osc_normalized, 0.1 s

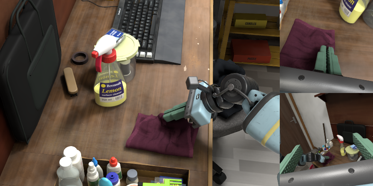R 409 -59 506, 16 98 -7, 99 -16 -2, 110. L 386 395 48, 67 38 -64, 48 -88 -2, 4. Camera -31 969 852, 47 -52 -71, -74 -67 0

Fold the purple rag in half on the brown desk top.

[0.000, 0.000, 0.000, 0.000, 0.000, 0.000, -1.00, 0.008, -0.006, -0.038, 0.001, 0.000, 0.015, 0.42]
